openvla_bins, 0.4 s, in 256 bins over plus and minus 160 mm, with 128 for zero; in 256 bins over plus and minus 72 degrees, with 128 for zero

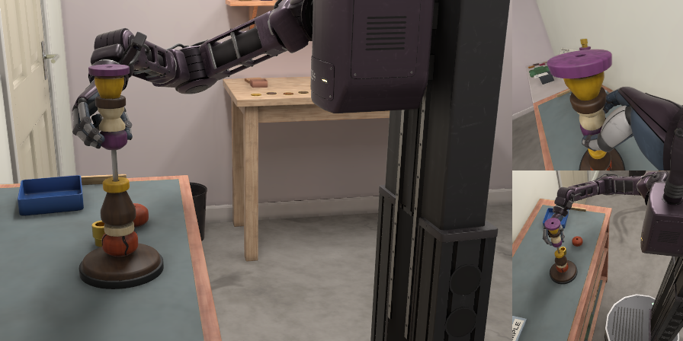R -227 -53 1011, 48 83 -29, -75 21 -63, 37, tips 13 13 104, 20 62 105, 6 63 105, -8 33 49, -18 34 44. Base. Camera 1359, 0 -95 -30

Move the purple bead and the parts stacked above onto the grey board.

128 76 112 128 128 128 72 128 128 128 128 128 128 128 128 128 128 129 128 128 128 128 128 128 128
